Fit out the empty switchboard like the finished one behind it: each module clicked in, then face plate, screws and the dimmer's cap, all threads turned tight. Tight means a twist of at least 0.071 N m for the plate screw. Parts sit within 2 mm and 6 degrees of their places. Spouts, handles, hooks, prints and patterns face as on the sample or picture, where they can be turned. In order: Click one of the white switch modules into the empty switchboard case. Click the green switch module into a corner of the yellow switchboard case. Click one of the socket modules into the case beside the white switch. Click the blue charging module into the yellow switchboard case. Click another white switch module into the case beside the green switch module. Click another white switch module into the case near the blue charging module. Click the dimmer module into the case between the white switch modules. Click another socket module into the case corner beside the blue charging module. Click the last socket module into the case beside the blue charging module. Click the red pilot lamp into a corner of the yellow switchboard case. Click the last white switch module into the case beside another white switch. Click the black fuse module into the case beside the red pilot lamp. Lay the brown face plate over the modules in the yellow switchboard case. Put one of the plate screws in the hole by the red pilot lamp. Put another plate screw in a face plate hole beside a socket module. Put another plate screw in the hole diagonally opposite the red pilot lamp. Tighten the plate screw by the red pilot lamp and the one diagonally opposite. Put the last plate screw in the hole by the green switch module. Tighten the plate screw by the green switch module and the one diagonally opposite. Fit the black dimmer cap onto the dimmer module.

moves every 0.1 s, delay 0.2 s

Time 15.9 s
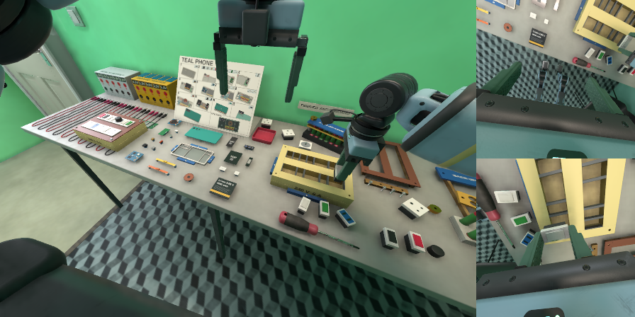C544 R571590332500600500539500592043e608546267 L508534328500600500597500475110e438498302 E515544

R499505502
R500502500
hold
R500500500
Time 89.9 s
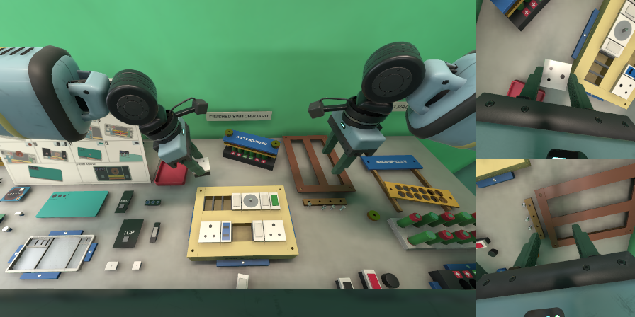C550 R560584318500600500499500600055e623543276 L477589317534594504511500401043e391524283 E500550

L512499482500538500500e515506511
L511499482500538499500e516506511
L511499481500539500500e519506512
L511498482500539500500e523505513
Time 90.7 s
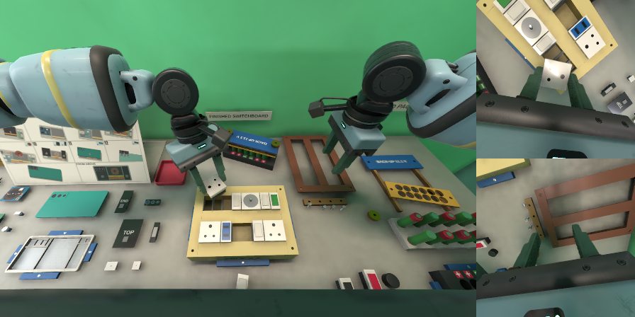C550 R560583318500600500499500600055e623543276 L487588302517594470413500450043e407528293 E500550

L509499484500538500500
L510499485500538500500
L510499486500538500500e530501507
L509499486500538500500e529498505
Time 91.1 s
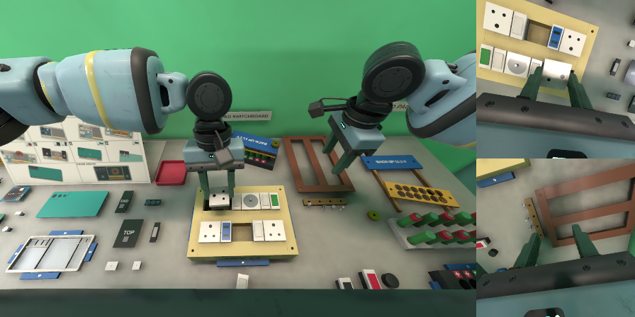C550 R560584318500600500499500600055e623543276 L491588295498594466400500505043e419529297 E500550

L509498486500538500500e529499504
L510498486500538500500e528497503
L510499487499538500500e528497502
L510499488499538500500e526497501
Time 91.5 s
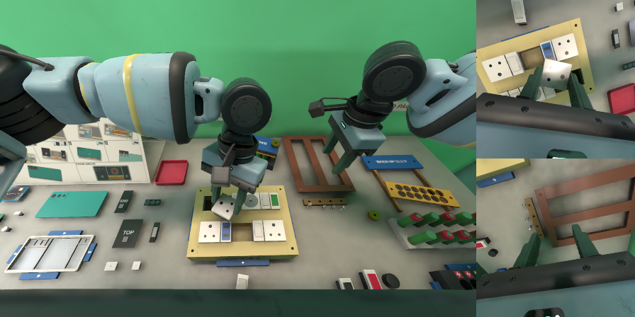C550 R560583318500600500499500600055e623543276 L495587288480594473419500559043e432528299 E500550

L511500487500538499500
L511502488500538499500
L511504489500536500500
L508506492500525500500e516502499
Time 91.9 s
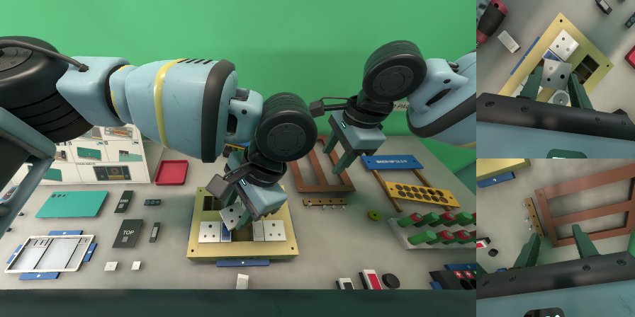C550 R560583318500600500499500600055e623543276 L500587283468594488465500594043e443528299 E500550

L504508496500514500500e509501499
L501506499500506500500
hold
hold
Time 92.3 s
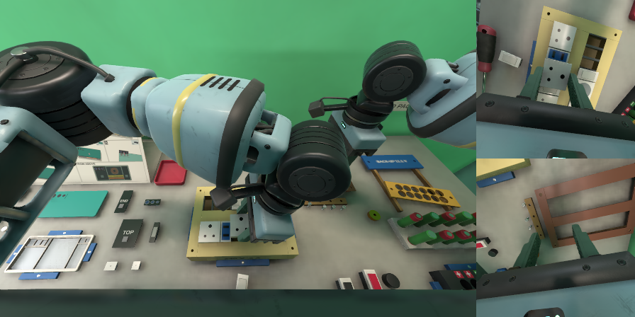C550 R560583318500600500499500600055e623543276 L503590280466594499497500600043e447529299 E500550

hold
L501507500
L501513501
L501514501
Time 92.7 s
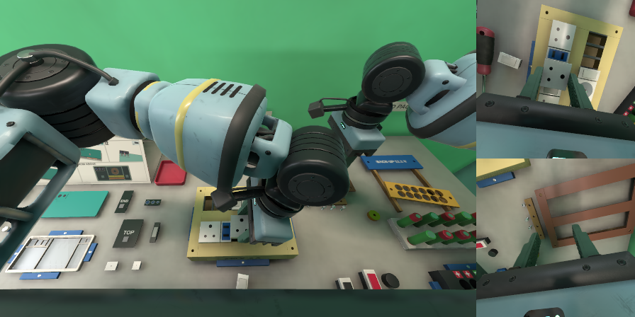C550 R560584318500600500499500600055e623543276 L503590280466594499497500600043e448530299 E500550

L500511500
L500506499
L500502500
hold
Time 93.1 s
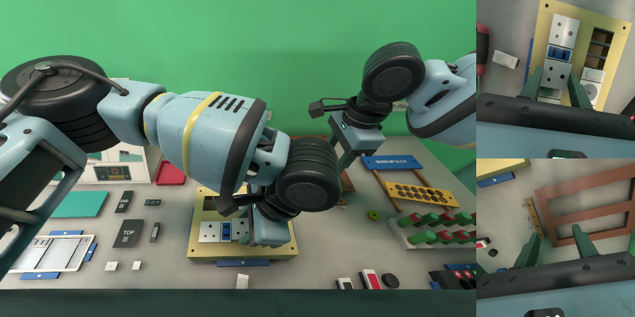C550 R560584318500600500499500600055e623543276 L503596280466594499497500600043e448533299 E500550

hold
L500506500
L500512500
L500515500
L500514501
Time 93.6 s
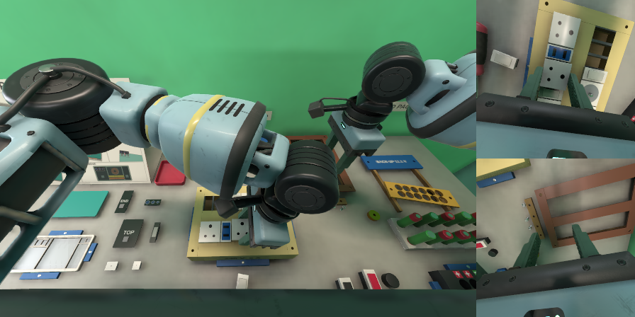C550 R560584318500600500499500600055e623543276 L503598280466594499497500600043e448535299 E500550

L500517501
L500518501
Le498507501
hold
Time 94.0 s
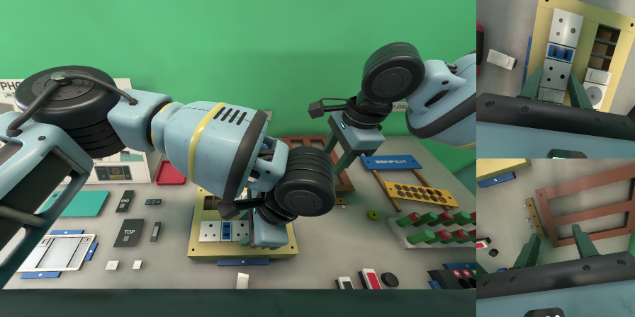C550 R560584318500600500499500600055e623544277 L504599281465594499497500600043e449535300 E500550

hold
hold
L500509501
L500501501
L500499501
